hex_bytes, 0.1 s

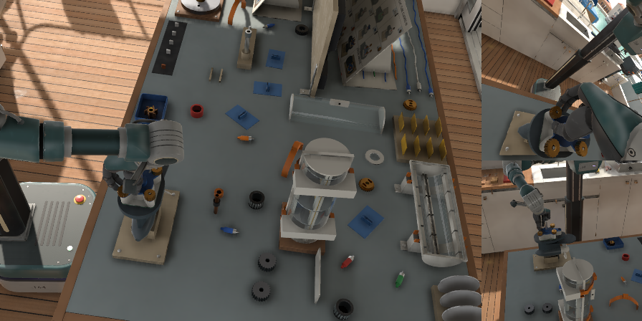R -175 929 647, 3 100 2, -91 2 41, 26, tips 16 27 125, 24 69 125, 7 67 125, -10 40 66, -21 39 60. Camera 1163, 7 78 62, 100 -9 0

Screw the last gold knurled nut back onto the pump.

82680B7FF8327985E9BE28008008007F77E9805800800800800800800800800800
